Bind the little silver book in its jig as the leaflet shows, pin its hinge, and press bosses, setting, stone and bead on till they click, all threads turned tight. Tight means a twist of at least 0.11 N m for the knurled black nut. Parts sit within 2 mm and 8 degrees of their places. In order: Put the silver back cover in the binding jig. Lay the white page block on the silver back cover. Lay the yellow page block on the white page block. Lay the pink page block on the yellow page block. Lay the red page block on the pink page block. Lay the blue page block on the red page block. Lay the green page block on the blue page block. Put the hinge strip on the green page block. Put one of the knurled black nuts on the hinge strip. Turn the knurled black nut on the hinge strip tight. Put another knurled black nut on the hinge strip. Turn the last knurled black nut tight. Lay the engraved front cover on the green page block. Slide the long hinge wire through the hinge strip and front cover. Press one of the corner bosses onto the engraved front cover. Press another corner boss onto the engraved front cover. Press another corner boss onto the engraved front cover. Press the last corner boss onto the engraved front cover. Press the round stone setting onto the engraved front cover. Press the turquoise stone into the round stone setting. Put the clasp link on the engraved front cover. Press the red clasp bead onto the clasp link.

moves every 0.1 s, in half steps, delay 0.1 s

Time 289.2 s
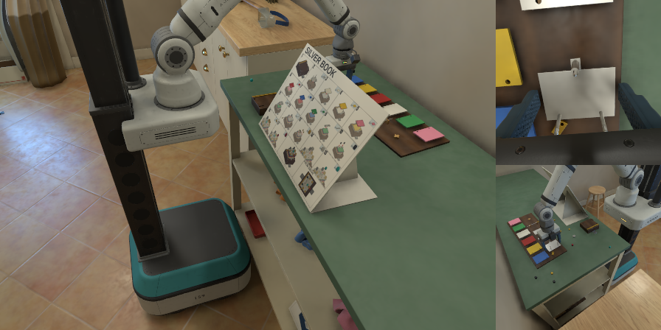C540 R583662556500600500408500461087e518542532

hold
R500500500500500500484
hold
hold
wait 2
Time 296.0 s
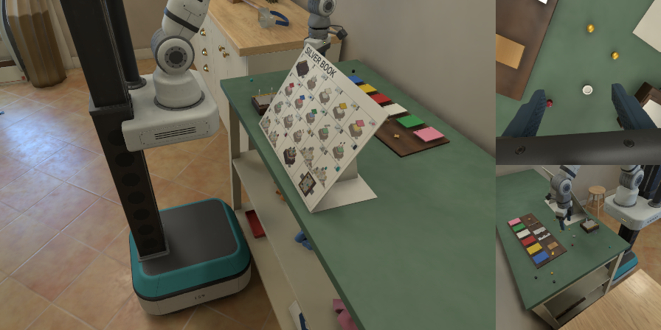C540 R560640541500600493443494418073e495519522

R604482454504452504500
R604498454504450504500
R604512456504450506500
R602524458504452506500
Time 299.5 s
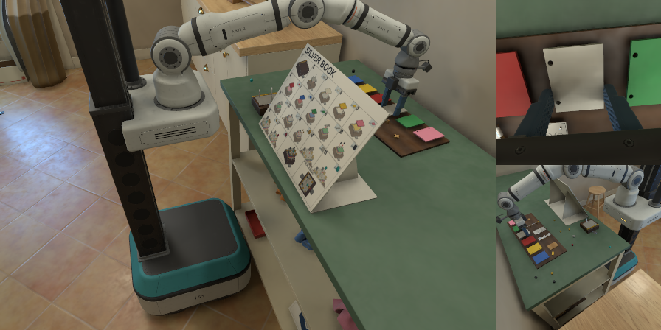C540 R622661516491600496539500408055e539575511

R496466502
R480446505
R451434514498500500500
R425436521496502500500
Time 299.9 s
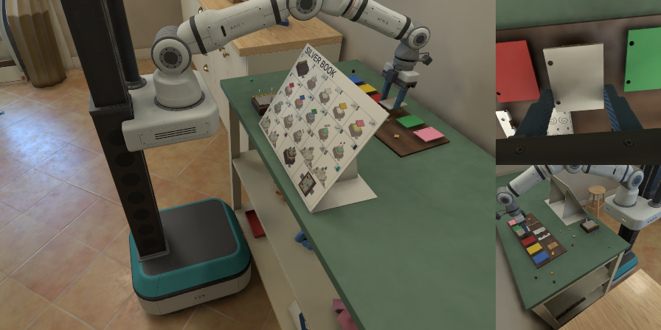C540 R619654516491600496539500408055e537569512

R407450529496502500500
R399468534496502502500
R395480538496502502500
R392490540496502502500
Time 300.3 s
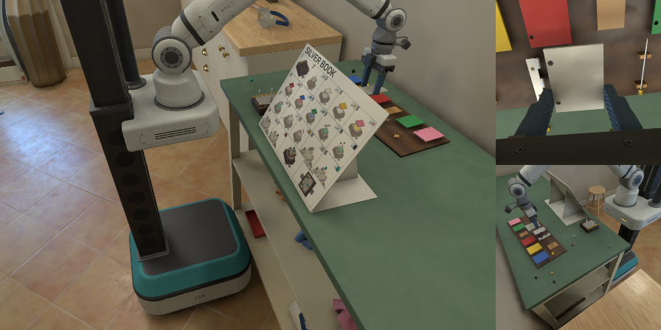C540 R599644523491599493538497407055e525546515

R393496538496500500500
R392500540496500500500
R392502540496502502500
R393504538496502502500
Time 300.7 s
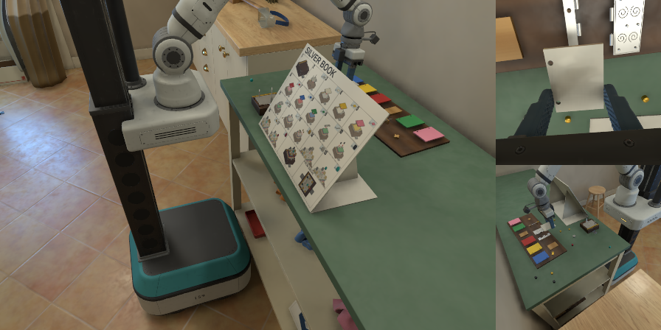C540 R576644531492599490537493407055e511531520

R391504534
R389500528498502502500
R387498522
R387494512500502502500
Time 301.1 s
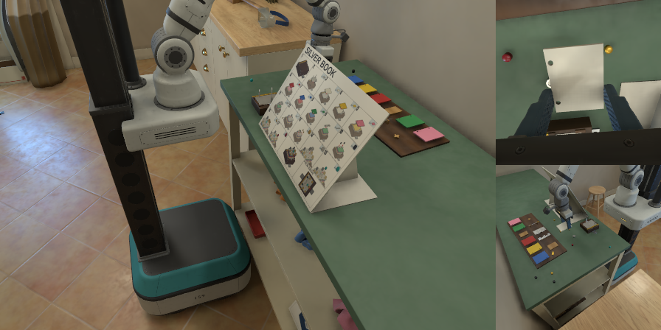C540 R553645537491599487536491407055e499522523

R386490498504504500500
R389486484506504500500
R393484468508504502500
R403486460510504502500
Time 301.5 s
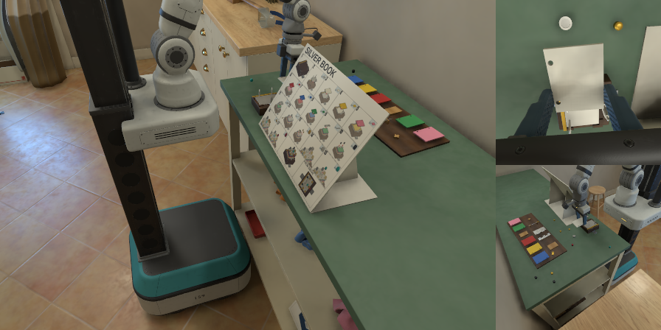C540 R529643536491599490534494406055e484513521

R413492461510504502500
R435502470506504502500
R461512483
R484514491502500500500
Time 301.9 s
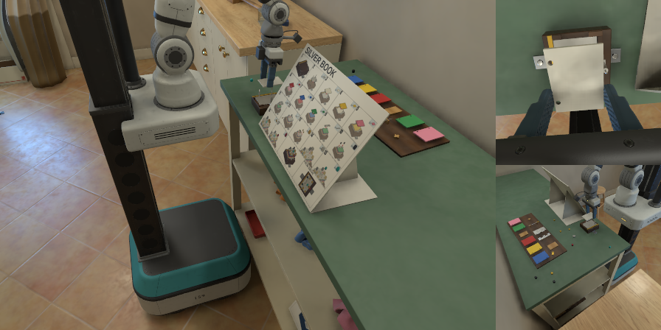C540 R513642528490599496531499405055e471507514

R494510496
hold
hold
hold
R500516502
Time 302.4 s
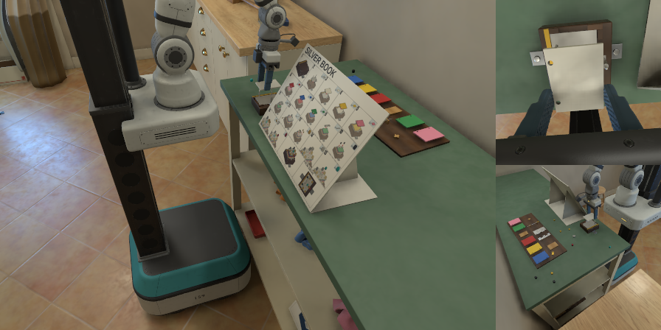C540 R512644528490599497531500405055e471507514

R500530502
R500534502
R500528500
R498522500
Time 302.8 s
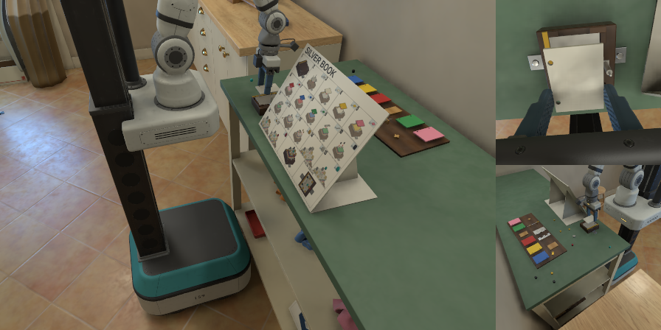C540 R512649528490599497531500405055e476509516

R500516500
R500510500
R500504500
hold
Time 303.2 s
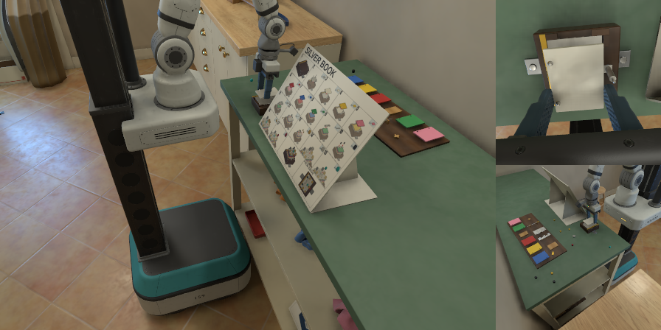C540 R512652528491600497531500405055e480510517

hold
R500500498498500504500
hold
R502500498
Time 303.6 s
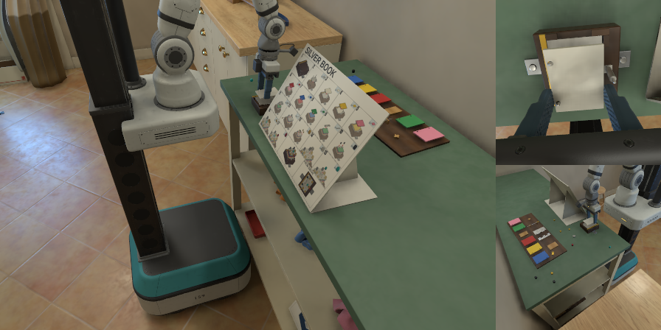C540 R512652528490599497531500405055e480511517

R502498500500500502500
R500498502
hold
R498500502
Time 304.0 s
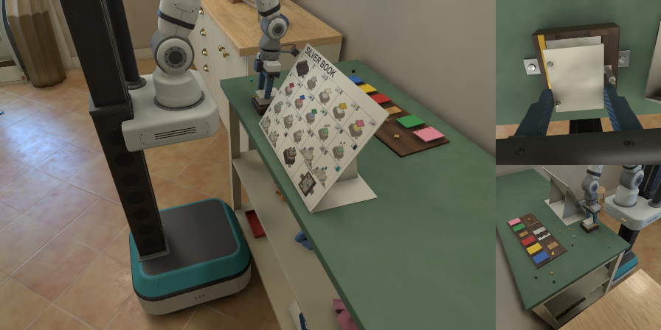C540 R512652528488599496531500405055e481511517

R498500500
R498500498
hold
hold
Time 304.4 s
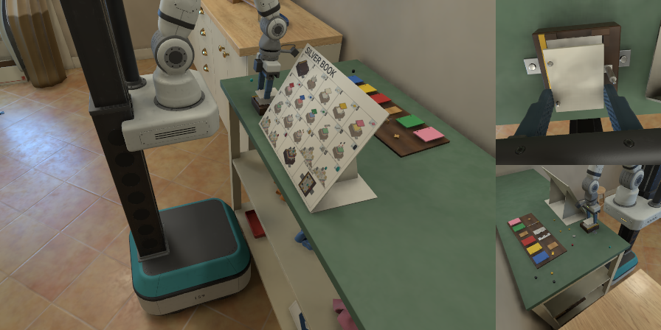C540 R512652528488599496531500405055e481511517

R500502500
hold
hold
hold
